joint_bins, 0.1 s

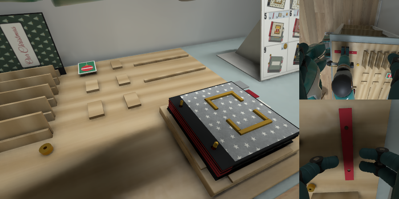R joints 81 -4 -75 83 68 -91 11, 276 186 38, 0 0 -100, 0 100 0, 29, tips 0 -24 129, 12 23 131, -12 22 131. L joints 110 106 -72 126 -59 102 47, 289 343 354, 1 0 -100, 100 0 1, 126, tips 0 75 145, 12 -74 147, -12 -74 147. Torso joints 483. Base. Head -22 42. Camera 186 -31 245, 69 -28 -67, -37 -93 0

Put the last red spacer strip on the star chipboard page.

126 128 126 127 126 130 127 60 128 128 128 128 128 128 128 128 128 128 128 128 128 128 128 128 255 128 128 128 128 128 128 128 128 128 128 128 128 128 128 128
